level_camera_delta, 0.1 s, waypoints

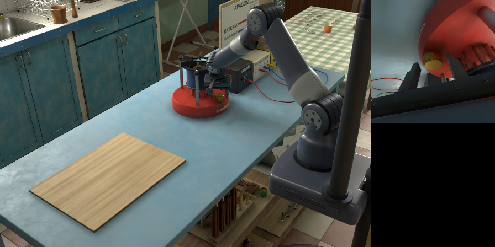R 114 884 1712, 9 88 46, -98 0 19, 56. Base. Camera 970, -2 51 86, 100 4 0

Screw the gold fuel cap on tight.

R520469485500500500500 B500500500
